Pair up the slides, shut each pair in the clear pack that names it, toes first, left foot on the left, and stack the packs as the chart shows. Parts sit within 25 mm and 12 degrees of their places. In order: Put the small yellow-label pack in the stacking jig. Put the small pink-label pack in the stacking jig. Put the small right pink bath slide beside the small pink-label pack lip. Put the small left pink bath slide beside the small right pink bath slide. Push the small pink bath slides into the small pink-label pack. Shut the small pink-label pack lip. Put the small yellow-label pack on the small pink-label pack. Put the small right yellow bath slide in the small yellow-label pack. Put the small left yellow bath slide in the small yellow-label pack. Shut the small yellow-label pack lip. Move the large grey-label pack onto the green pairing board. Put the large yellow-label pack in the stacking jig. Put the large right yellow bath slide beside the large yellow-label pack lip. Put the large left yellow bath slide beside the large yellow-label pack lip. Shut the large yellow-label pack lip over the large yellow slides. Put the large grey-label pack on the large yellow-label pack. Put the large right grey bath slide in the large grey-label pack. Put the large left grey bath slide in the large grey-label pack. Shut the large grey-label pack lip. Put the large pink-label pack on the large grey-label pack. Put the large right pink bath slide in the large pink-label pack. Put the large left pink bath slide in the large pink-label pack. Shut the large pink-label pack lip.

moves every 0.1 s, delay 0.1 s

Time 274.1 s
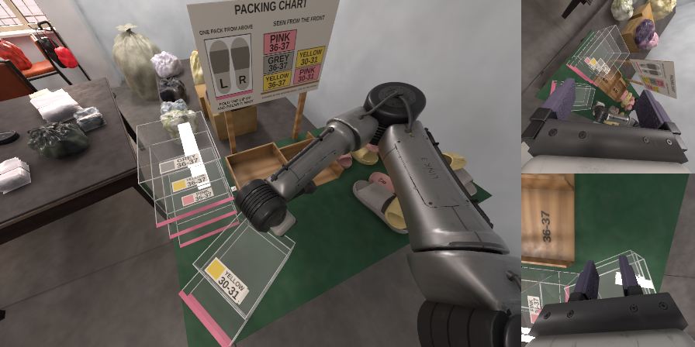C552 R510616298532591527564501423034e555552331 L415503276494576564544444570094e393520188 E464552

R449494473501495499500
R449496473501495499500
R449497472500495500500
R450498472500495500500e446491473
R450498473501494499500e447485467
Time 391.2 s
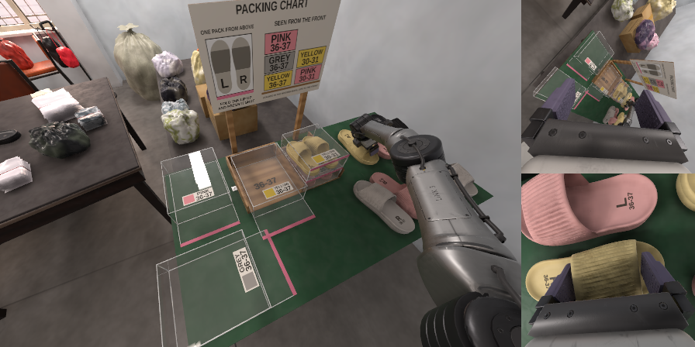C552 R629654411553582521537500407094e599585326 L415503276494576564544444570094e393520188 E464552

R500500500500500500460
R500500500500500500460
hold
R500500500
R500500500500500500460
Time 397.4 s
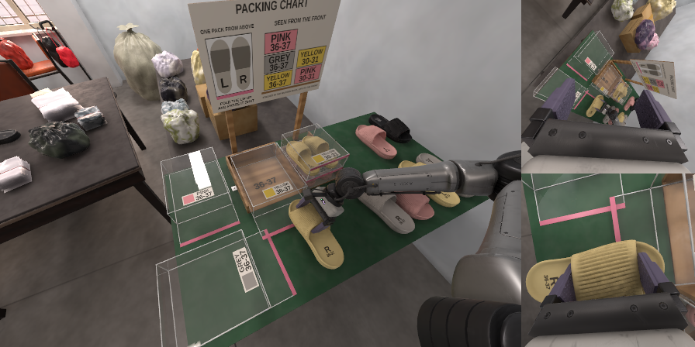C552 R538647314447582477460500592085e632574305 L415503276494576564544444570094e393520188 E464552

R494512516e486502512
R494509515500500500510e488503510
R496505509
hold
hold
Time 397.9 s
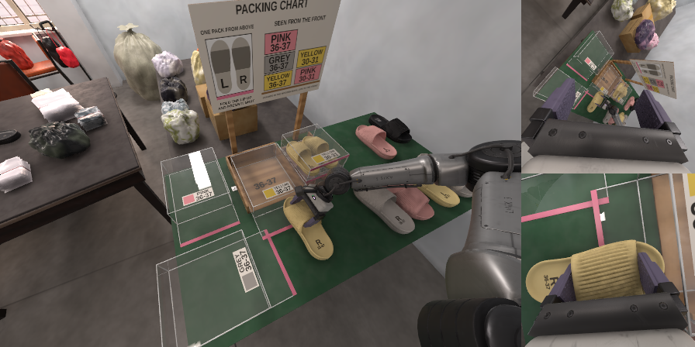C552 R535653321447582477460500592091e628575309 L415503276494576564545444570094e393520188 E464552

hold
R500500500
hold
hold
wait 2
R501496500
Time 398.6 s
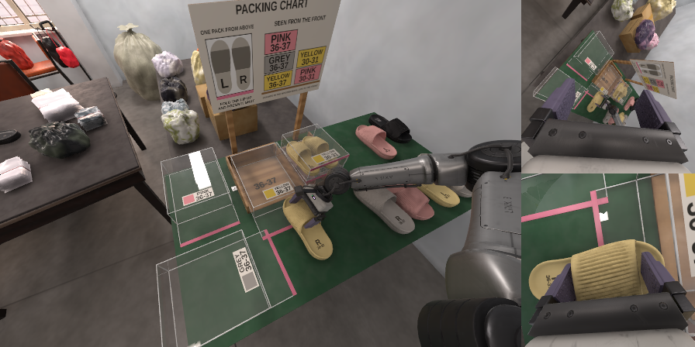C552 R535653321447582477460500592094e628575310 L415503276494576564544444570094e393520188 E464552

R503490500
R505480500
R506472500500499500500
R507469499
R507471499
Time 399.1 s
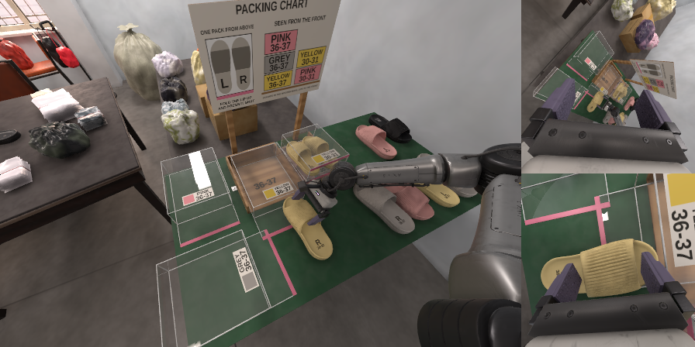C552 R538643321447582477460500592094e633574304 L415503276494576564544444570094e393520188 E464552

R505478500
R502487500
R500494500
hold
hold
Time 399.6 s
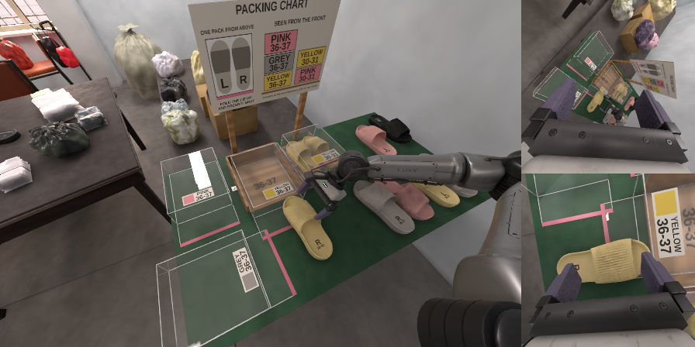C552 R540634321447582477460500592094e636573301 L415503276494576564544444570094e393520188 E464552

hold
B500500495
B500500481
R501500500 B500500463
B500500449
B500500444
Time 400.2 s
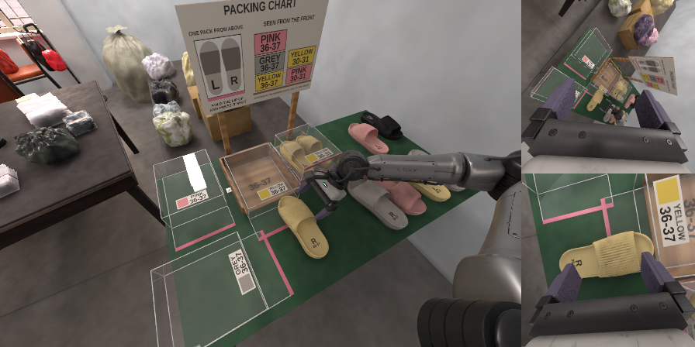C552 R540634321447582477460500592094e639573298 L415503276494576564545444570094e393520191 E464552

B500500448
B500500460
B500500478
hold
hold
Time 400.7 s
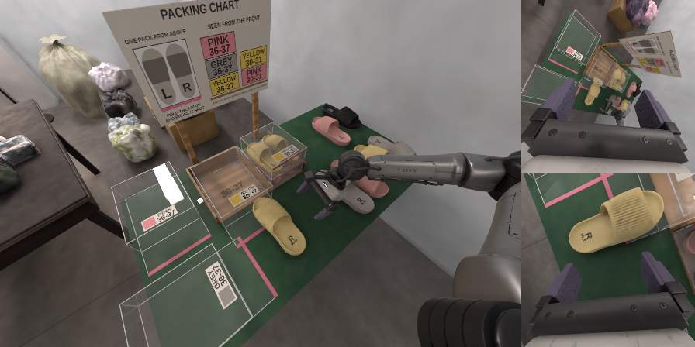C552 R540634321447582477460500592094e636573301 L415504276494576564544444570094e393520188 E464552

hold
hold
hold
R504501508502500499500
R508503518504500498500
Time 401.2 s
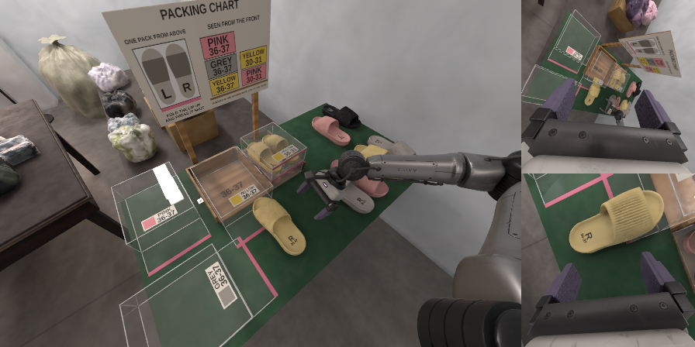C552 R540635321448582477460500591094e636573301 L415503276494576564544444570094e393520188 E464552

R515506533507500496500
R522508546511500494500
R528508552513499493500
R531506553514498492500
R535504553513497490500
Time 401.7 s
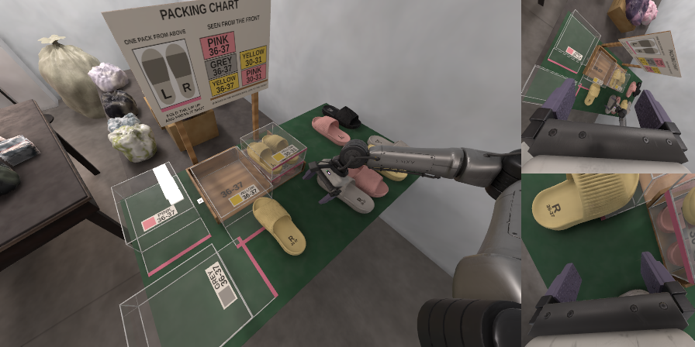C552 R549638340455588490458489590094e636573302 L415503276494576564544444570094e393520188 E464552

R538503552513497489500
R541500549513497488500
R543499546511496488500
R546497544510496487500
R548495542509497486500
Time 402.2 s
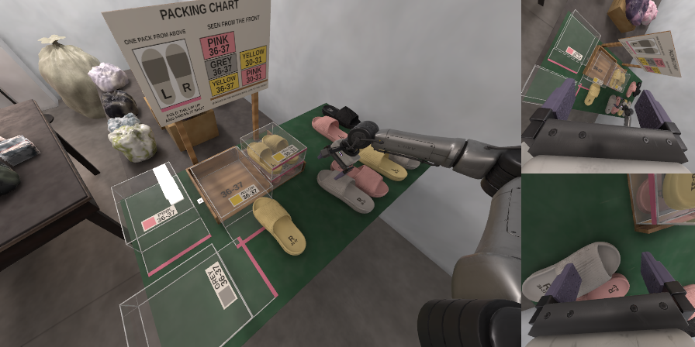C552 R570639367473596508449478583094e634573303 L415503276494576564544444570094e393520188 E464552

R551492539508498486500
R553491535507498485500
R555490531506498485500
R555489528504498485500e497496504
R557486524502498485500e496495504
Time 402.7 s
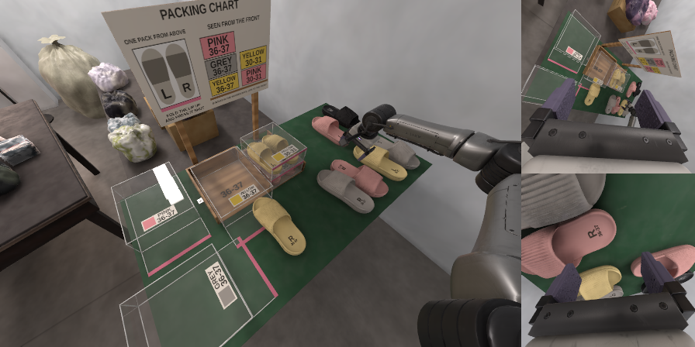C552 R601634389500598521439483578094e632572306 L415504276494576564545444570094e393520188 E464552

R558485520501499485500e496496504 Le500499499
R557489515500500485500
R552494511499500487500
R535510507499500491500
R518525505
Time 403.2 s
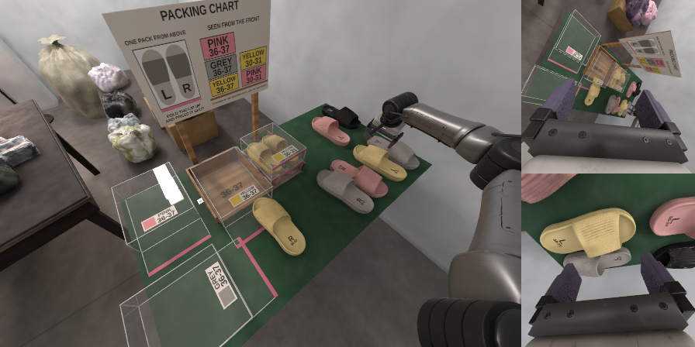C552 R631630398524595521436499577094e629572308 L415504276494576564544444570094e393520188 E464552

R507526503
R503518502
R502508501
R500502501
hold
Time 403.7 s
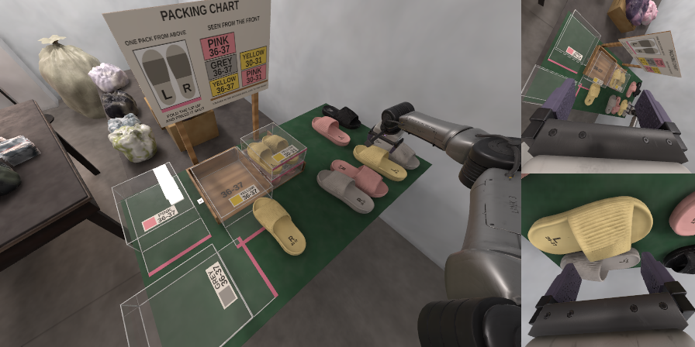C552 R634639399526594521436500577094e626573311 L415504276494576564544444570094e393520188 E464552

hold
R500504500
R501509501
R501516502
R501522502
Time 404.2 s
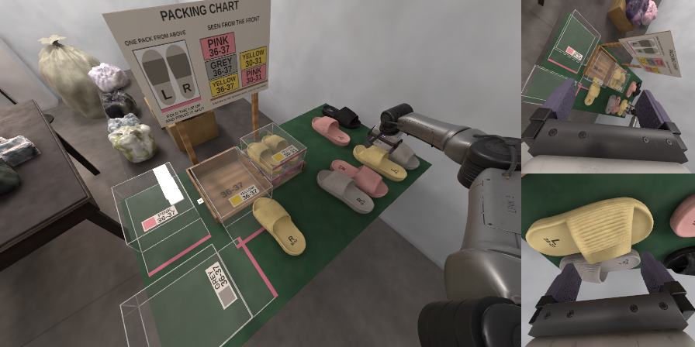C552 R634642400526594522436500577094e625575312 L415504276494576564544444570094e393520188 E464552

R502523502501500499500e491504508
R502521502
R503518502
R502516501
R501510501
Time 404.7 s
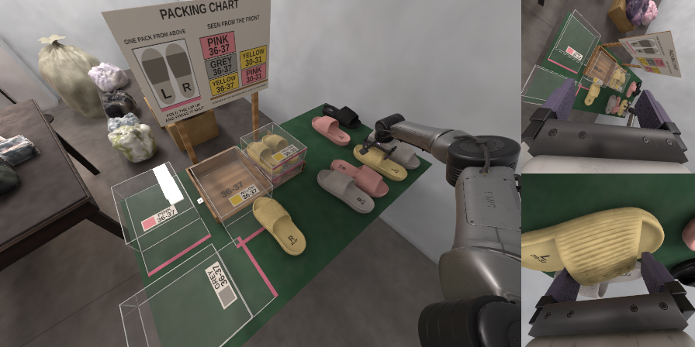C552 R635653401527594522436500577094e620577315 L415503276494576564544444570094e393520188 E464552

hold
hold
R500499500500500500460
R500499500500500500460
R500500500500500500460
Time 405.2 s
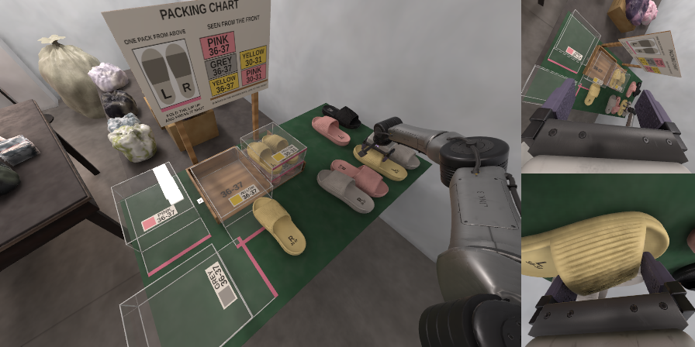C552 R635655401527594522436500577094e619578316 L415503276494576564544444570094e393520188 E464552

R500500500500500500460
R500500500500500500490
R500500500500500500490
R500500500500500500490
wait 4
R500486500499500500500
R500471500
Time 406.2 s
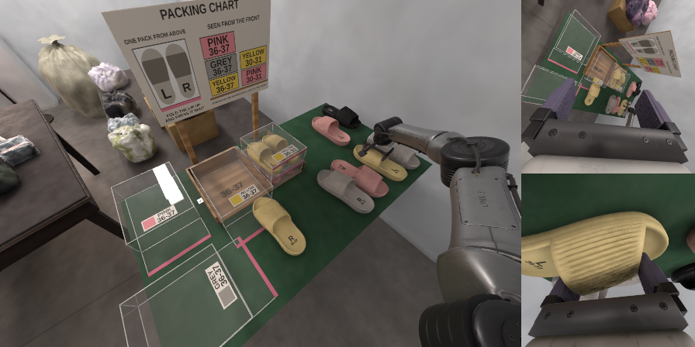C552 R635654401527594522436500577084e619578316 L415503276494576564544444570094e393520188 E464552

R500459501
R498452501500500501500
R487450501
R475452501499501501500
R465454502499501502500
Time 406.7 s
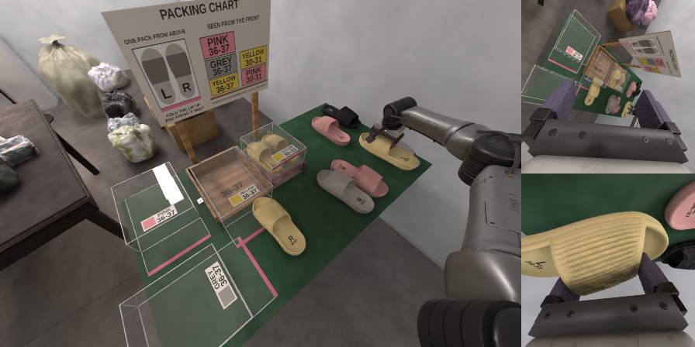C552 R631630401525594522436500577084e626570311 L415503276494576564544444570094e393520188 E464552

R460455503499500502500
R459456503499500502500
R458457502499501502500e487484509
R455460500499501502500
R453464498499500502500
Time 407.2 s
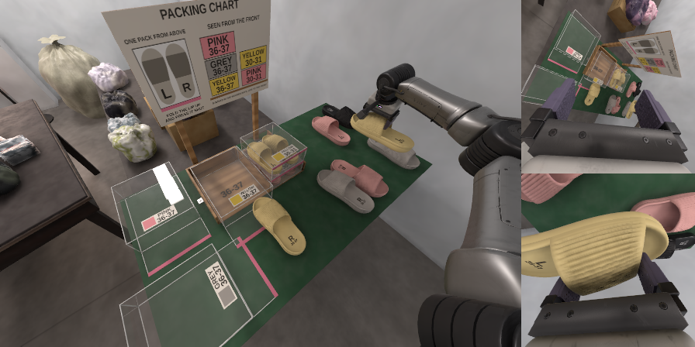C552 R610606402522595520437498578084e621563314 L415503276494576564544444570094e393520188 E464552

R450472495498500502500
R446476492498501502500
R445479490498501502500
R445482488498501502500
R445486484498501501500e480486509
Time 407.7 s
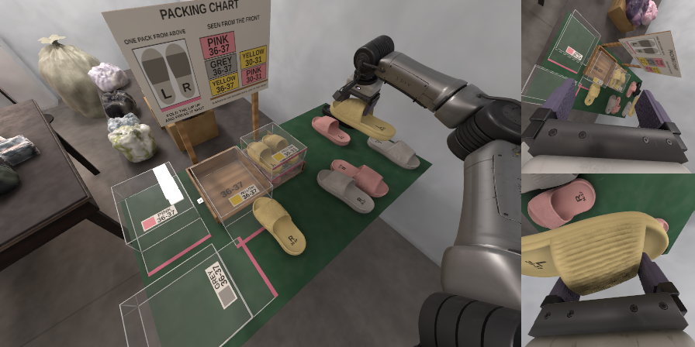C552 R581591398519597517438498578084e611557320 L415503276494576564544444570094e393520188 E464552

R444488481498501501500
R445489478
R446491476498501501500
R448494472498501500500
R449496469498501500500
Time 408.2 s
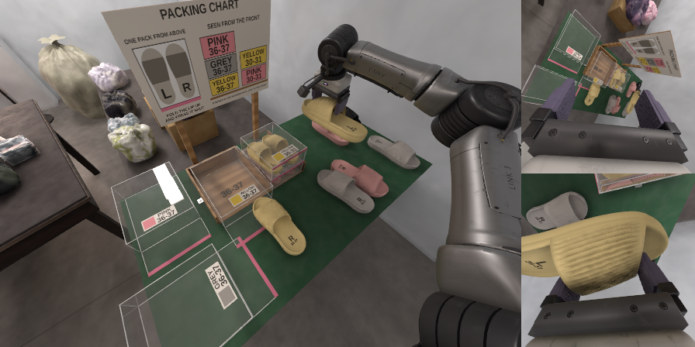C552 R551585386518597514440500580084e600551324 L415503276494576564544444570094e393520188 E464552

R451497466498500500500
R453499464498500499500e479491505
R456502462499501499500e478491505
R458504459499501499500e478493505
R461507456499501499500e478495505
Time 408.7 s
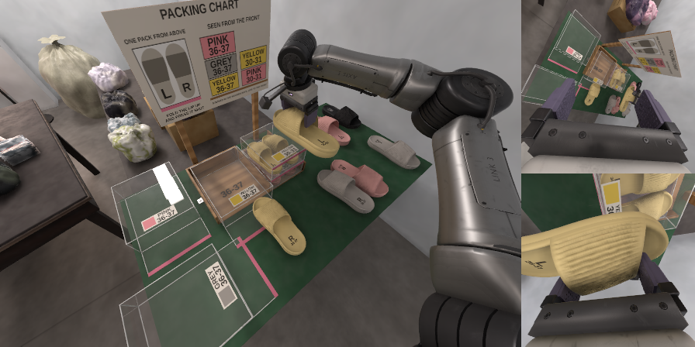C552 R525585366520597512441502581084e589547327 L415503276494576564544444570094e393520188 E464552

R463509454499501498500e477495504
R466512452500500498500
R470514451500500498500
R475518450500501498500
R478521451501501498500
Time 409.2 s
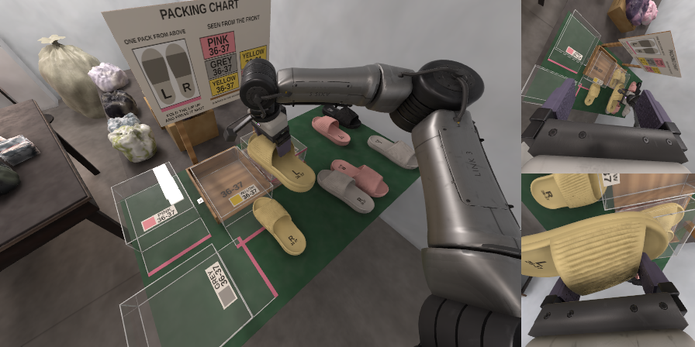C552 R508590343523597512442504581084e579546329 L415503276494576564544444570094e393520188 E464552

R481525451502500499500e476502503
R485530452502500499500e474502502
R490537457501500498500
R493542462501500499500
R496548467502500500500
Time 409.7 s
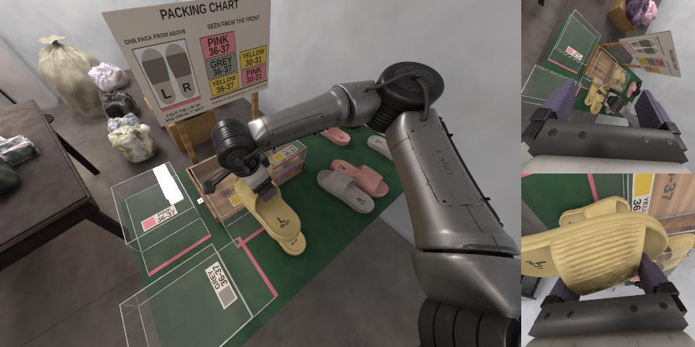C552 R498608315527595516442503582084e562550331 L415503276494576564544444570094e393520188 E464552

R498551471502499500500
R499550474501499499500
R498546476501500499500e475526500
R499535481e479518498
R500522488e489513499
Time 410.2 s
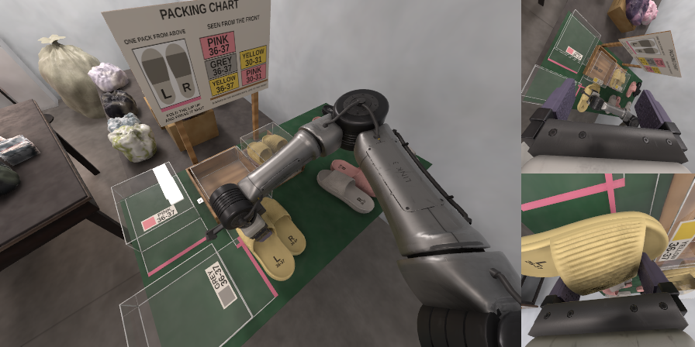C552 R497634300528594519442501582084e549563332 L415503276494576564544444570094e394520188 E464552

R500509495e496507500
R500502499500500500500
hold
hold
R499505502
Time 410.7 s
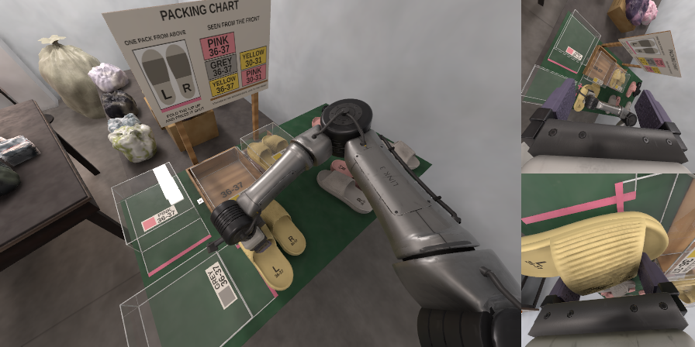C552 R497639298528594519442500582084e548566331 L415504276494576564545444570094e393520188 E464552

R496512506
R493521510
R490526513501500500500
R489523514
R489517514
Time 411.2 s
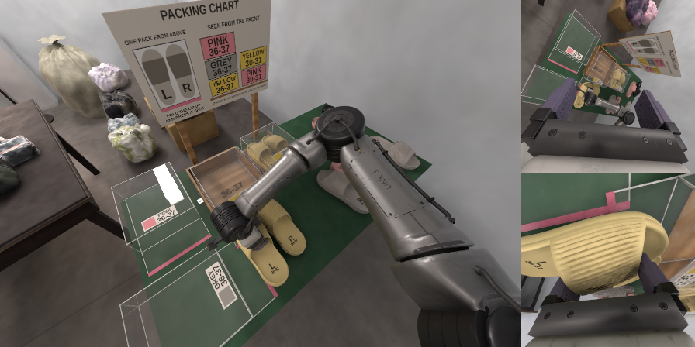C552 R494647302528594520442500582084e546571331 L415504276494576564544444570094e393520188 E464552

R489512515
R491509514500500500510
R494505508
hold
hold
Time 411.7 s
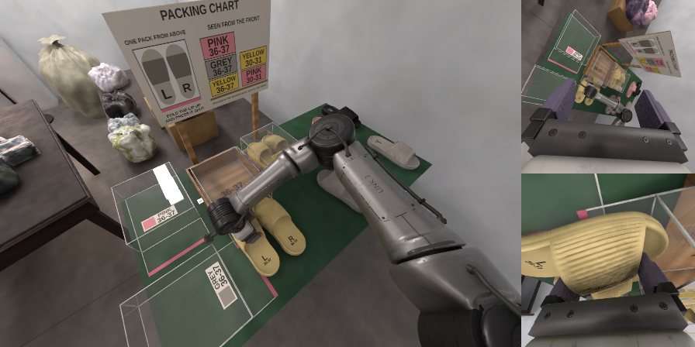C552 R489654309528594520442500582085e543575331 L415504276494576564544444570094e393520188 E464552

hold
hold
hold
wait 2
R500496499
R500490498
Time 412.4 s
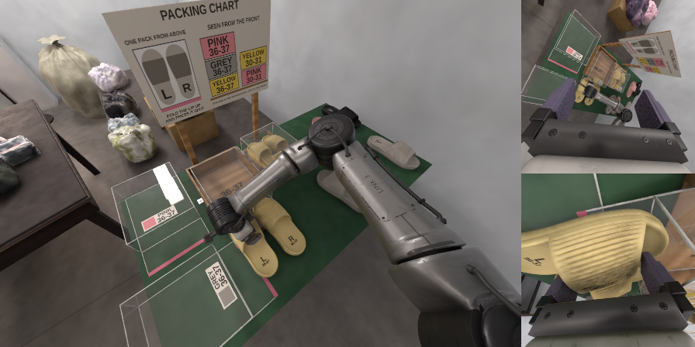C552 R489653309528594520442500582094e543575331 L415504276494576564544444570094e393520188 E464552

R499480497
R499471496
R499464496e502476500
R499461495e504474500
R499460497e504476499
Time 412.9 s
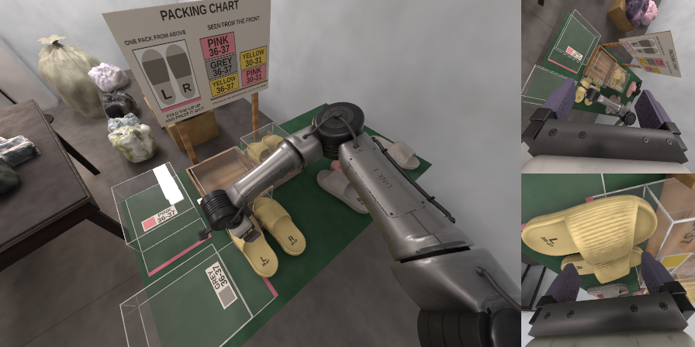C552 R489639307528594520442500582094e544567331 L415504276494576564545444570094e393520188 E464552

R500461498e506477499
R500470500
R500481500
R500491500500501500500
hold
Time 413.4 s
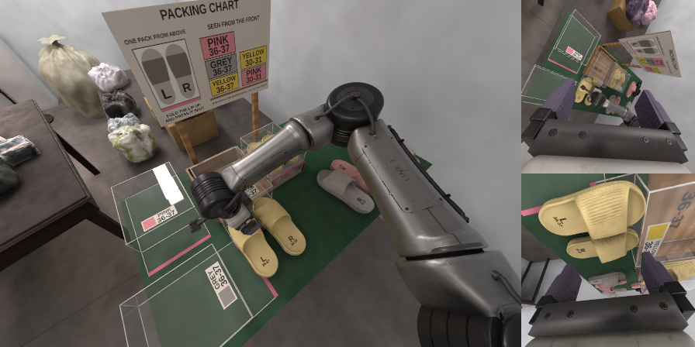C552 R489622306528594520442500582094e547556330 L415503276494576564544444570094e393520188 E464552

R500500500500500500500
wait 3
B500500497
B500500485
B500500470
B500500455
